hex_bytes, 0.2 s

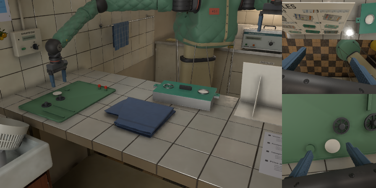R -479 506 1343, 1 100 0, -42 0 -91, 82. L 626 191 1199, 0 100 0, -74 0 67, 110. Base. Camera 589, 0 40 92, 100 0 0

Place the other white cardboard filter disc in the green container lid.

73D8448B18008008004037FF8077FD800800800000800800800
